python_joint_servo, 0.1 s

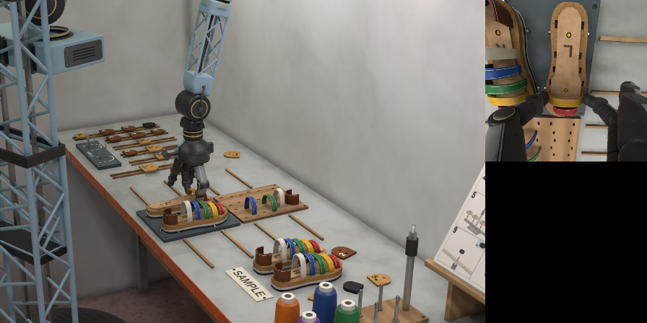R joints 45 68 -7 126 -26 -15 -87, 314 -324 62, 0 0 -100, 42 91 0, 58, tips 0 -42 176, 30 105 172, 0 39 177, -30 96 176. Torso joints 789. Base. Camera -1354 -1748 1020, 75 56 -36, 60 -80 1
arm.servo_j([0.779, 1.192, -0.120, 2.192, -0.452, -0.261, -1.518])
arm.gripper.move(0.058)
arm.move_thumb(0.000, -0.042, 0.176)
arm.move_index(0.030, 0.105, 0.172)
arm.move_middle(0.000, 0.039, 0.177)
arm.move_ring(-0.030, 0.096, 0.176)
torso.move(0.789)
base.move(0.000, 0.000, 0.000)

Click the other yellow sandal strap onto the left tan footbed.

arm.servo_j([0.775, 1.222, -0.122, 2.170, -0.449, -0.268, -1.515])
arm.gripper.move(0.043)
arm.move_thumb(0.000, -0.007, 0.164)
arm.move_index(0.030, 0.108, 0.170)
arm.move_middle(0.000, -0.014, 0.154)
